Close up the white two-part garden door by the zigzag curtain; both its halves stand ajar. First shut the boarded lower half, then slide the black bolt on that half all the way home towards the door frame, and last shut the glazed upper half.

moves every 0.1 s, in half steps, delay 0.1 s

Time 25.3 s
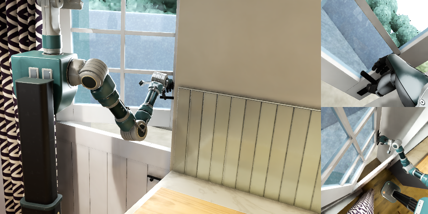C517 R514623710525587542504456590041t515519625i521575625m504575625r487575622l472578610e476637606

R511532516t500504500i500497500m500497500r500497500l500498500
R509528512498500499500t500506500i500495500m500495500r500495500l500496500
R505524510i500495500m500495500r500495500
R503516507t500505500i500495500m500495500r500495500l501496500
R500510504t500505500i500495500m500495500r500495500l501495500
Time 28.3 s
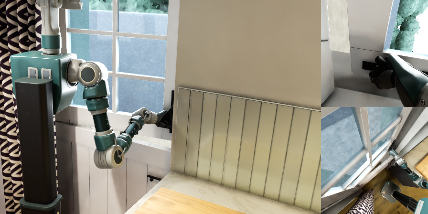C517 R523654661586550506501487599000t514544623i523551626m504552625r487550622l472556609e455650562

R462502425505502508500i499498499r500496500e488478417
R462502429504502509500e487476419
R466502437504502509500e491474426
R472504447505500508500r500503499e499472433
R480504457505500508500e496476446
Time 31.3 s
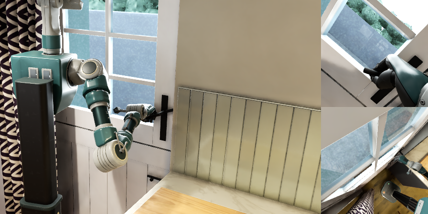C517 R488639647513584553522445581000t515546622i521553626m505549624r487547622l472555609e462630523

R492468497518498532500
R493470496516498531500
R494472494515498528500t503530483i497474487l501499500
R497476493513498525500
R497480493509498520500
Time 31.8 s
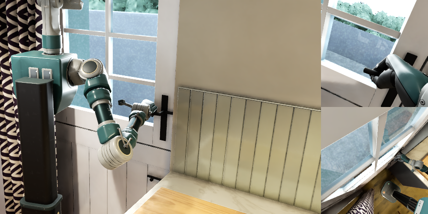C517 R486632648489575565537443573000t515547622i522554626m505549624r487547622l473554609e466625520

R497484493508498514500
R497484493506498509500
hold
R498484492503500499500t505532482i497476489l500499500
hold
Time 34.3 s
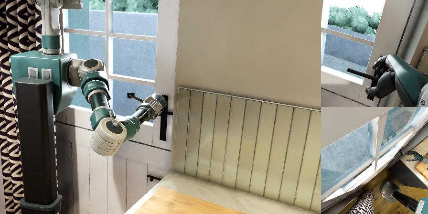C517 R496617626484572567541443571059t515510624i521583625m504583626r487584622l472587609e462602502

R511494483e474530508
R504498493l500501500
R500500500
hold
hold
hold
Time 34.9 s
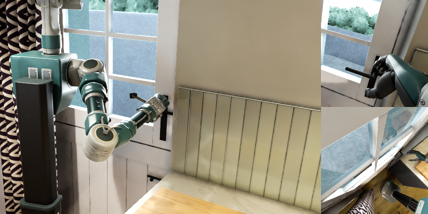C517 R498616622484572567540443571064t515507624i521586625m504586625r487587622l472589609e456608503

hold
R497500505
R499502506
R499502506
hold
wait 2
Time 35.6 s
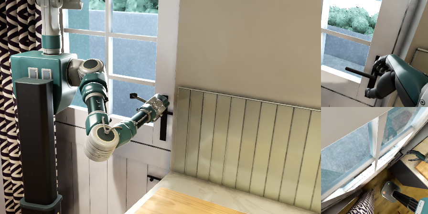C517 R498617623484572567540443572064t515507624i521586625m504586625r487587622l472589609e457608503

hold
hold
hold
hold
hold
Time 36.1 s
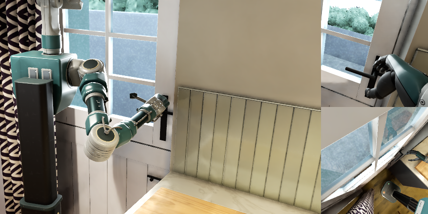C517 R498617623484572567540443572064t515507624i521586625m504586625r487587622l472589609e457608503

hold
hold
hold
hold
hold
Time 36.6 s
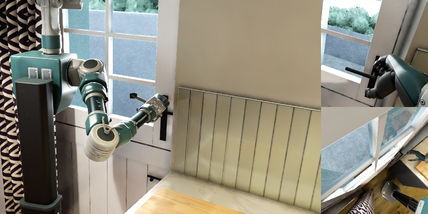C517 R498617623484572567540443572064t515507624i521586625m504586625r487587622l472589609e457608503

done
